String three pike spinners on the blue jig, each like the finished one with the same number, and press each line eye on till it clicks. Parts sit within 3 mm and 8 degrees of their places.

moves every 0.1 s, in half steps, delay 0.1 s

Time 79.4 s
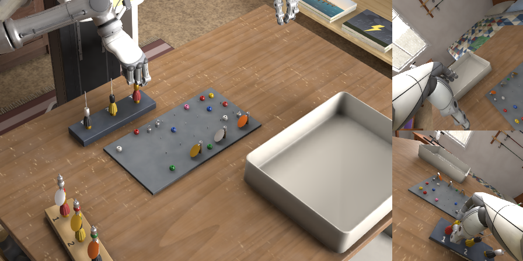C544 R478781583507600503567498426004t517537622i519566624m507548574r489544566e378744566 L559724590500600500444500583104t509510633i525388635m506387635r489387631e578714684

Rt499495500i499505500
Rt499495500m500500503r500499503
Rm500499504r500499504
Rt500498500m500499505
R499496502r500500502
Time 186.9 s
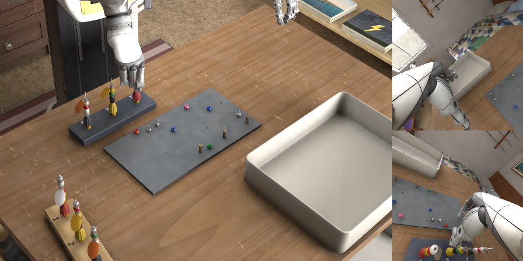C544 R478770564499600500528500404013t516530622i518572624m507547580r489544571e387705574 L559724590500600500444500583104t509510633i525388635m506387635r489387631e578714684

R503534473496534507500
R501540477497536508500
R500542481497536508500
R499546483497536508500
R501552485498534506500
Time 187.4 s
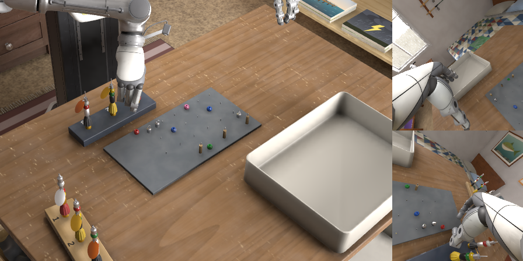C544 R479781557492600500495499400013t516530622i518572624m507547580r489544571e401708571 L559724590500600500444500583104t509510633i525388635m506387635r489387631e578714684

R501560490498532506500
R500556494496522505500
R499546497497510503500
R498530499
R499514502
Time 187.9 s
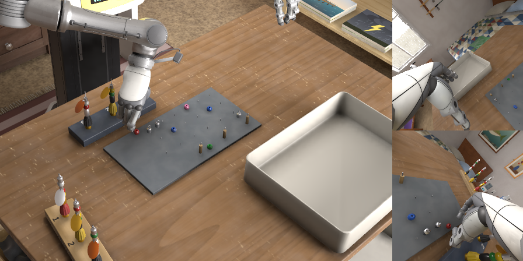C544 R479793555489599500478497403013t516530622i518572624m507547580r489544571e409714569 L559724590500600500444500583104t509510633i525388635m506387635r489387631e578714684

R499504502
hold
hold
R501510503
R504520501
R504530501
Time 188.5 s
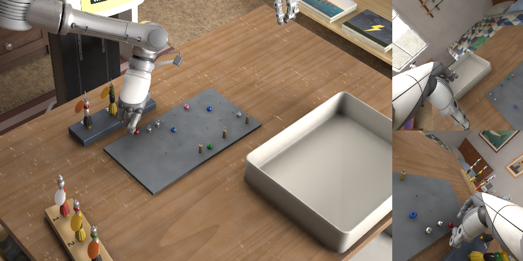C544 R479796555489599500478497402013t516530622i518572624m507547580r489544571e410716569 L559724590500600500444500583104t509510633i525388635m506387635r489387631e578714684

R502534501
R499526502
R499514502
hold
hold
